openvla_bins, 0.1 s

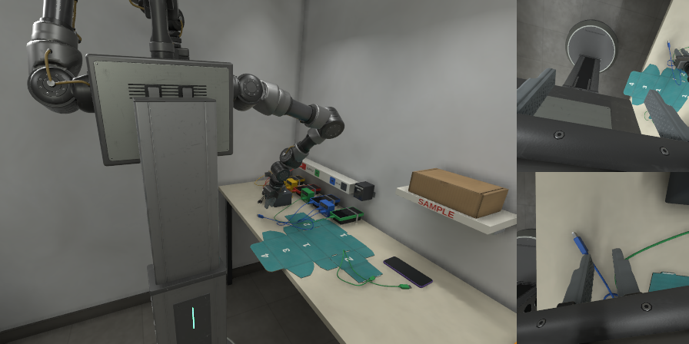R 54 167 1326, -23 82 52, 74 -20 64, 24. L -308 -323 964, -3 95 32, 90 -11 42, 110. Base. Camera 653, 3 -95 -32

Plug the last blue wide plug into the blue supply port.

121 129 127 129 115 122 56 128 128 128 128 128 128 255 128 128 128
